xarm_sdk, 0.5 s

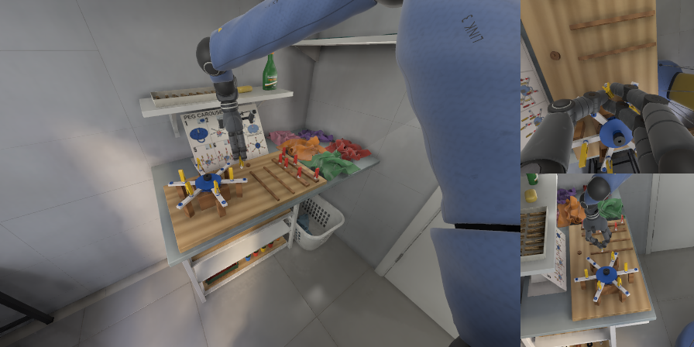R 768 -37 168, -9 -9 -99, -99 -13 10, 0, tips 0 -9 175, 15 13 178, -15 2 174. Base. Head -10 35. Camera 143 -18 516, 80 -14 -58, -17 -99 0
arm.set_servo_cartesian([767.7, -36.7, 167.7, 174.3, -4.5, -82.3])
arm.set_gripper_position(0)
arm.move_thumb(0.0, -9.4, 175.3)
arm.move_index(15.2, 13.4, 178.1)
arm.move_middle(-15.2, 2.2, 174.4)
base.move(0.0, 0.0, 0.0)
head.move(-9.8, 34.9)

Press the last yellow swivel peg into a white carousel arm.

arm.set_servo_cartesian([782.5, 38.4, 174.1, 173.5, -4.5, -76.0])
arm.move_thumb(0.0, 6.1, 167.4)
arm.move_index(15.2, -4.6, 170.1)
arm.move_middle(-15.2, -3.0, 171.8)
head.move(-9.7, 35.0)
